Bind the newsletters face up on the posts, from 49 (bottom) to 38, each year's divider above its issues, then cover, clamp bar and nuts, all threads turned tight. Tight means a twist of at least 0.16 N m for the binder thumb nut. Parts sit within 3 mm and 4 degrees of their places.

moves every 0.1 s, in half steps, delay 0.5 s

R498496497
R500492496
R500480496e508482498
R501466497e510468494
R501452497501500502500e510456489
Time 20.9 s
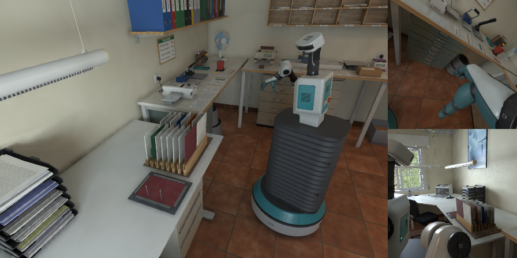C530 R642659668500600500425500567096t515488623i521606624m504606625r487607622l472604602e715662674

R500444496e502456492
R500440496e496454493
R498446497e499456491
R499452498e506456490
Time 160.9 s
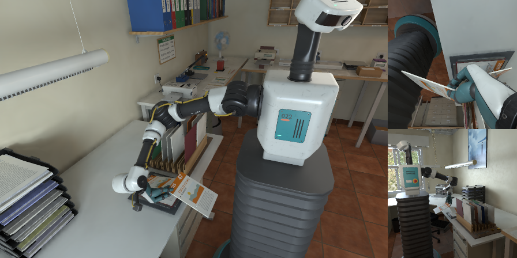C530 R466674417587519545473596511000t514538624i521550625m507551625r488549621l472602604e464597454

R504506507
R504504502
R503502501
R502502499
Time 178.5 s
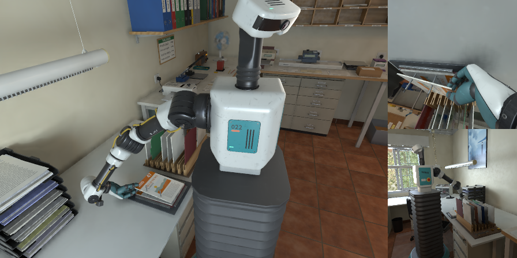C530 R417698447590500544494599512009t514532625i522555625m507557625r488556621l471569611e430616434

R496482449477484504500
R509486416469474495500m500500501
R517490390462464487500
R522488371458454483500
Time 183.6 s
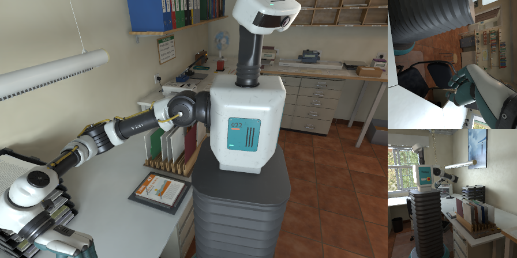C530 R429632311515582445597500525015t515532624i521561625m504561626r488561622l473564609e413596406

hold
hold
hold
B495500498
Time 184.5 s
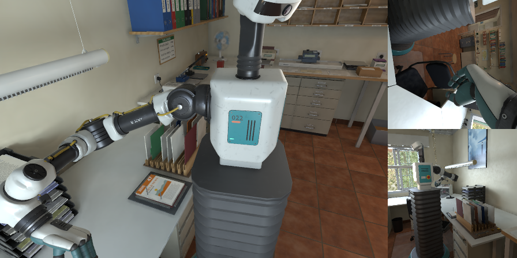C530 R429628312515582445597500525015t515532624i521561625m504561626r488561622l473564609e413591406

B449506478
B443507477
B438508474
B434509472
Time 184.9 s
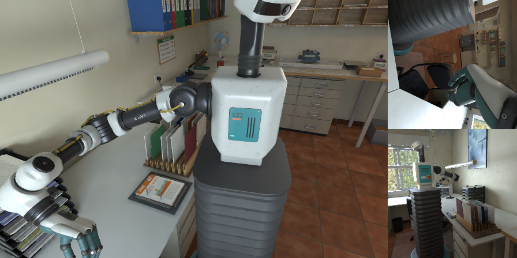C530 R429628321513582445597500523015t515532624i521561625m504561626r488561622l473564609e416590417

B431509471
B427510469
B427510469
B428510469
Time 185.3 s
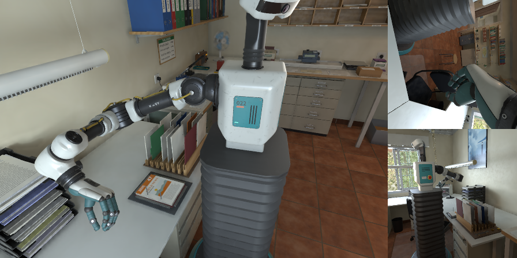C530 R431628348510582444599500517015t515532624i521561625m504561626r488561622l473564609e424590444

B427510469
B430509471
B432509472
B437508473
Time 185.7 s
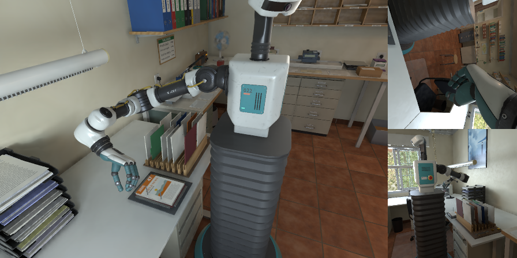C530 R438628384505582443600500509015t515532624i521561625m504561626r488561622l473564609e439591480

B442508475
R499500494 B447507478
B453506481
B460505483
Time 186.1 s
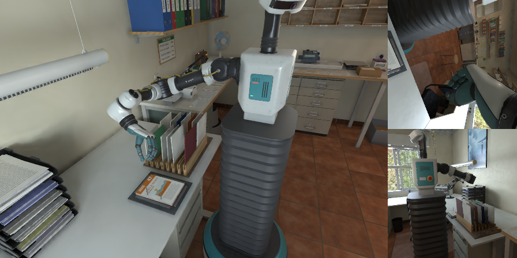C530 R448627422500582443600500500015t515532624i521561625m504561626r488561622l473564609e457591517

B468504486
B476503489
B484501493
hold
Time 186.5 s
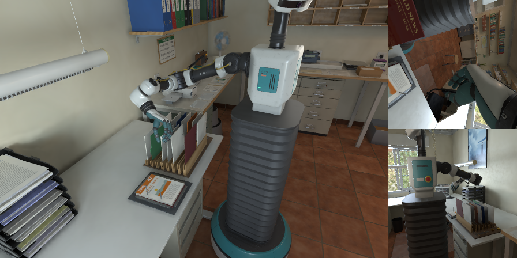C530 R459627452496582443600500492015t515532624i521561625m504561626r488561622l473564609e475591546

B495499498
B491497496
B483494493
B476491489
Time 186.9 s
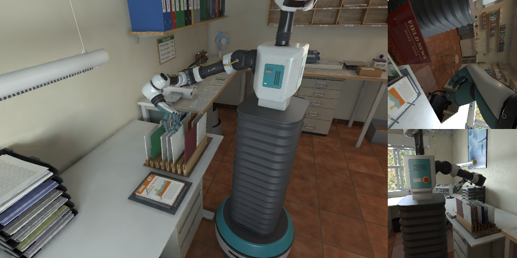C530 R466627469493582443599500488015t515532624i521561625m504561626r488561622l473564609e486591562

B468488485
B462486482
B457485480
B454484479
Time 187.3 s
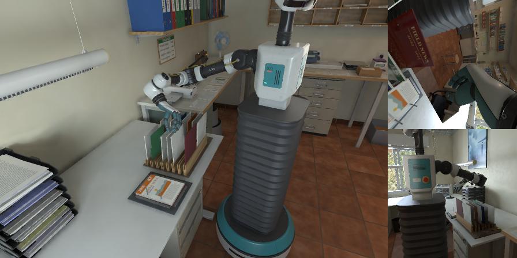C530 R466628472493582443599500487015t515532624i521561625m504561626r488561622l473564609e488591566

B450482478
B450482477
B449482476
B451483477
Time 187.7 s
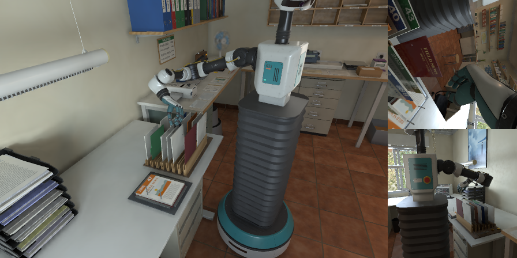C530 R468628492490582444599500483015t515532624i521561625m504561626r488561622l473564609e494590585

B454483479
B458485481
B463487483
B469489486
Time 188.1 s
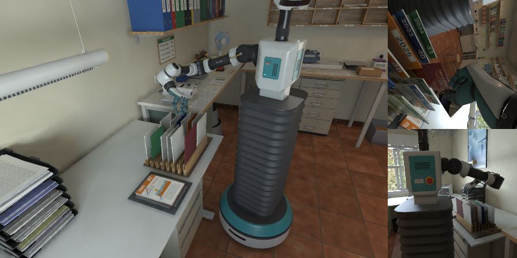C530 R473628520487582444597500477015t515532624i521561625m504561626r488561622l473564609e504591611

B476491489
B484494493
B492497496
hold
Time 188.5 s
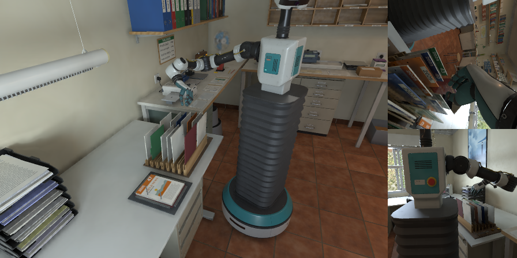C530 R479627549483582445596500471015t515532624i521561625m504561626r488561622l473564609e516591637

hold
hold
hold
hold
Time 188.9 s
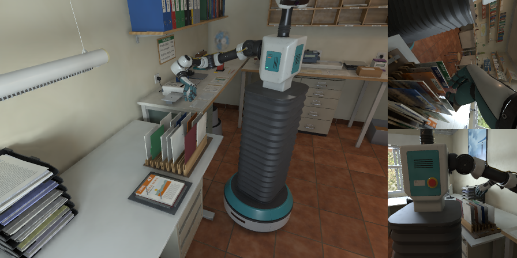C530 R484627564481582446595500467015t515532624i521561625m504561626r488561622l473564609e523591650

hold
hold
hold
R502508499
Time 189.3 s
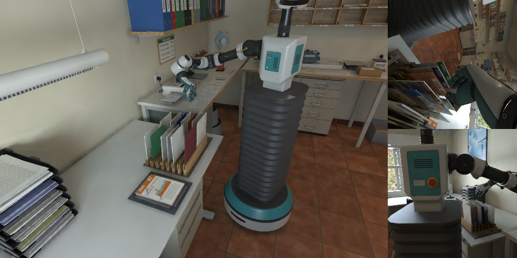C530 R483628563481582446595500467015t515532624i521561625m504561626r488561622l473564609e523591651

R502520499499498498500
R501540502500498496500
R500556504499496494500
R503570505498496492500
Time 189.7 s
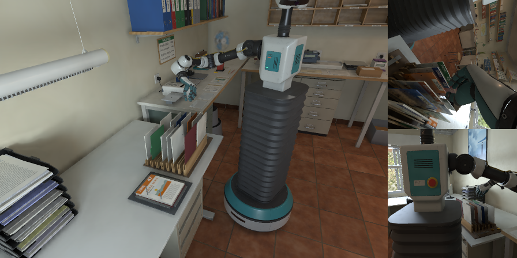C530 R483628564481582446595500467015t515532624i521561625m504561626r488561622l473564609e523591651

R503574505499496494500
R504566502500496496500
R503554501499498498500
R500542500
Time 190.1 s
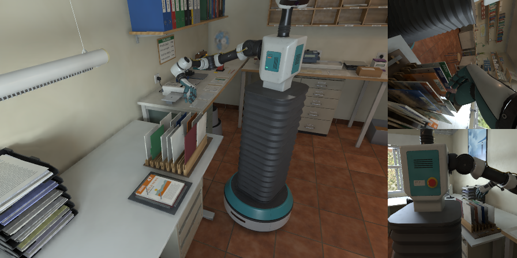C530 R483632564483582445595499468015t515532624i521561625m504561626r488561622l473564609e524594650

R498534501
R498524501
R498518501
R500512500
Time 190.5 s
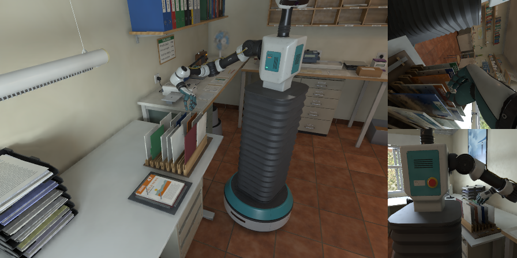C530 R484646565488582444595494471015t515532624i521561625m504561626r488561622l473564609e527605645

R500506500
hold
hold
hold
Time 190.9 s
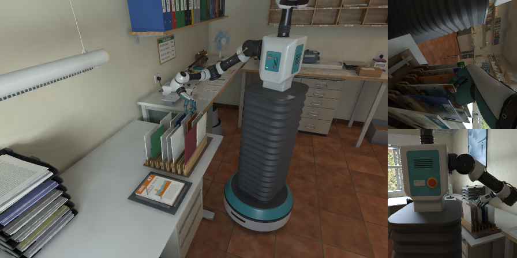C530 R483654566489582443595493471014t515532624i521561625m504561626r488561622l473564609e529609642

Rt500505500i500497501m500494500r500495500l500495500
hold
Rt500505500i500495500m500494499r500494500l500494500
Rt500505500i500493500m500494500r500494500l500494500
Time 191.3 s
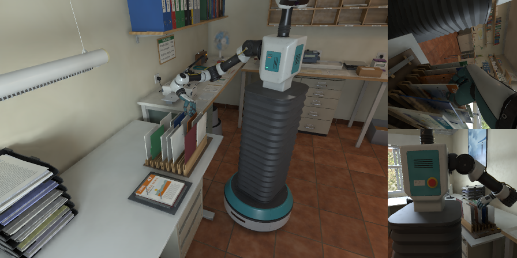C530 R483656566489582443595493471014t515532624i521561625m504561626r488561622l473564609e529610641

Rt500505500i500494500m500495500r500495500l500494500
Rt500500499i500494500m500499500
Rt502514495i500494497m501497498r500498499l500496500
Rt503528487i499488493m501494495r500496498
Rt505537481i499483491m501491495r501495498
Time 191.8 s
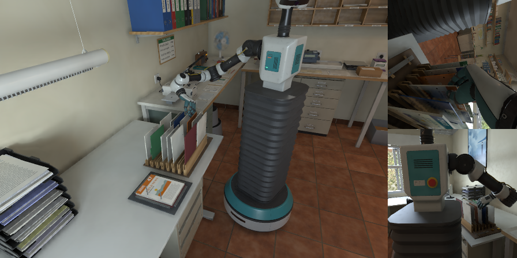C530 R483656566489582443595493471005t515537624i521558626m504556626r488556622l473559609e529610641

Rt505534482i499483491
R502492499t505533482m500490495r501494497l500499500
R503488498i502482492
R503474498500498500500
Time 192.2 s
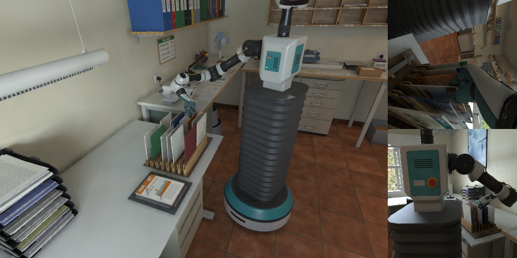C530 R483656566489582443595493471001t515537625i521553626m504553626r488552622l472553610e529610641

R503456498502498503500
R502432499502496508500
R502412499502494511500
R503394498502492511500t504532483i500481491
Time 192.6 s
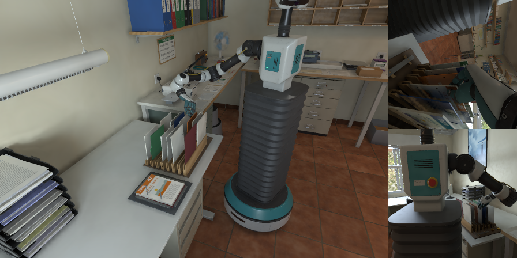C530 R483656566489582443596494471000t515540624i518553625m504553625r488553622l472551610e529610641

R505384497502494511500
R507374496502496508500t502531483i499479489r500499500
R507366496501496506500
R509362495
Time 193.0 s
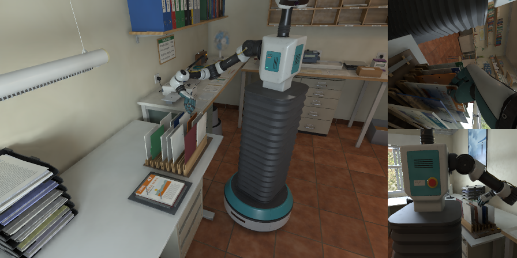C530 R483649566488582444596496473000t515541623i519554625m503553625r487553622l472550610e527607643

R509366495t500531483i496480490r501497499
R514372492499500498500
R520386486499502494500
R534406475497502488500
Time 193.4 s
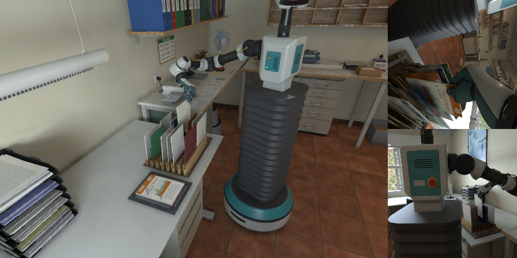C530 R483627565484582445597503477000t518541623i522555626m503552625r488550621l472550610e523593648

R554426461495504480500
R571452451497506472500t499531484r500496498
R584476446501510462500
R590504447507516456500
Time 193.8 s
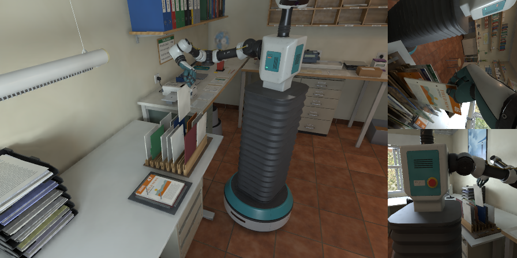C530 R485601565484582445597505478000t518541623i524554625m503552625r488551621l472550610e518583648

R589532454514520452500
R580550467517522455500
R571560474518522459500
R555552484517520469500t498532483r501496498
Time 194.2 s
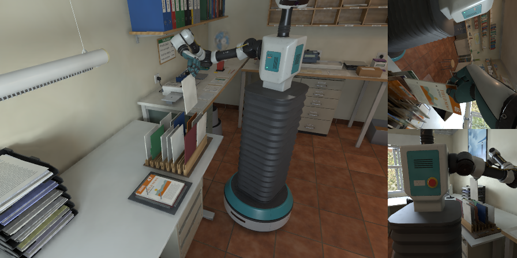C530 R494587558492583444597492475000t518541623i524554625m503552625r488550621l472550610e515584642

R541538490513514478500
R524522493506508487500
R511508496i496479490m502490494
hold
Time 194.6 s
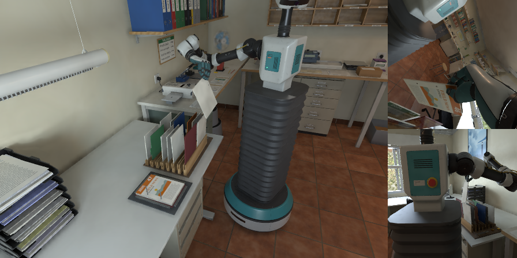C530 R512592550512586451586467462000t518541624i524554625m503552625r487550621l472550610e517590642

R502498499500500500500
Rt497530484m501491495r500498499
Rl500506500
hold
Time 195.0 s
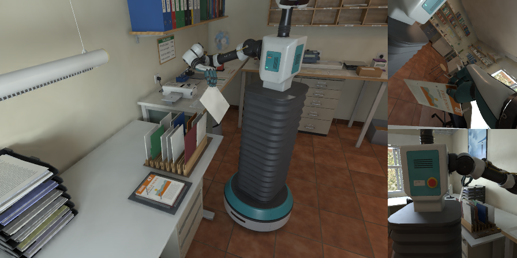C530 R520600548522588457575457450000t517541624i524554625m503552625r488550621l472550610e520592646

hold
Rl501500499
hold
Rm499490495
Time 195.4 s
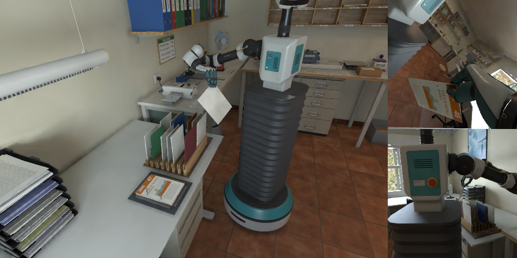C530 R521601548522587457575456450000t517542623i519556626m505552624r488548620l472550610e521592646

hold
hold
hold
hold
B502501500
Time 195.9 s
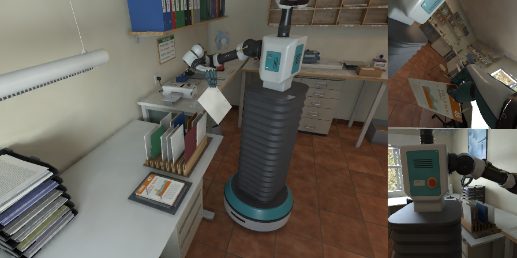C530 R521601548522587457575456450000t517542623i519556626m505552625r488548620l473555609e521592646

B507503502
B514506505
B521509508
B529512510
B535515511
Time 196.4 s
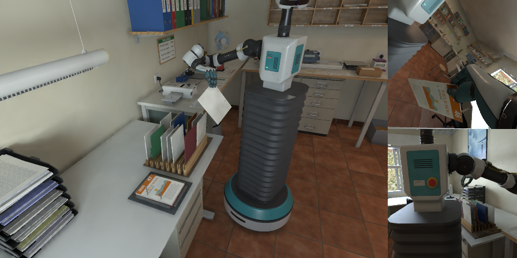C530 R521601548522587457575456450000t516542623i519556626m503552625r488549620l473554609e521592646

B541517513
B545519515
B548521516
B549522517
